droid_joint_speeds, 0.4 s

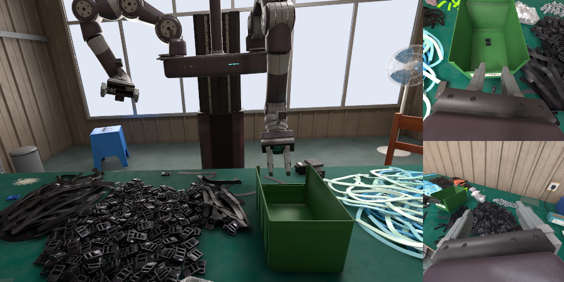R joints 76 56 25 122 -94 -79 140, 316 -320 316, 92 37 -15, 40 -88 28, 94. L joints 3 54 69 64 -8 -59 172, 479 184 102, 78 -7 -62, -17 -98 -10, 36. Torso joints 863. Camera 1081 49 405, -94 -8 -33, -7 100 -6

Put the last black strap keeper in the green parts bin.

[0.01, 0.02, -0.07, 0.05, 0.00, 0.00, -0.01, 0.00, 0.27, 0.43, -0.18, -0.03, -0.51, -0.25, 0.03, 0.59, -0.004]
